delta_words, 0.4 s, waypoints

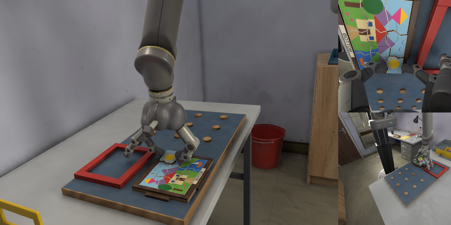R -34 376 674, 2 99 14, -90 -4 42, 33, tips 0 -30 158, 30 115 164, 0 27 160, -30 115 164. Base. Camera 1182, -3 35 94, 100 9 0

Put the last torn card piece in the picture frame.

R down 2 away 1 tipaway 1 close 4t500502500i500500500m500498500r500500500 B500500500
